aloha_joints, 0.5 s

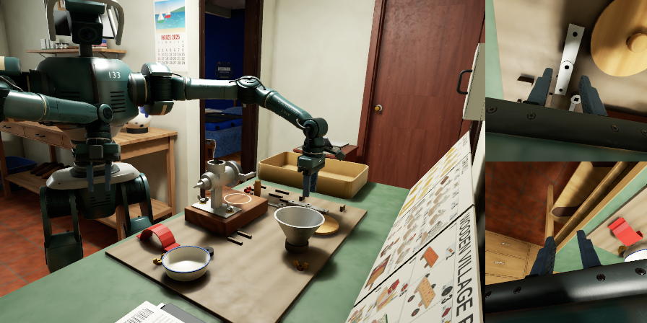R joints 91 6 -105 135 -111 97 -31, 259 -27 126, 34 -12 -93, 33 94 0, 33. L joints 96 65 -122 58 -74 70 12, 469 576 80, -1 0 -100, 39 -92 0, 41. Torso joints 466. Base. Camera 1195 -142 450, -82 51 -27, 53 85 3
[1.681, 1.140, -2.123, 1.016, -1.284, 1.223, 0.218, 0.37, 1.586, 0.101, -1.830, 2.351, -1.933, 1.696, -0.536, 0.30, 0.466, 0.000, 0.000, 0.000]

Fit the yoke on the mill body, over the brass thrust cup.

[1.660, 1.135, -2.121, 1.010, -1.278, 1.202, 0.214, 0.37, 1.586, 0.101, -1.830, 2.351, -1.932, 1.697, -0.537, 0.30, 0.466, 0.000, 0.000, 0.000]
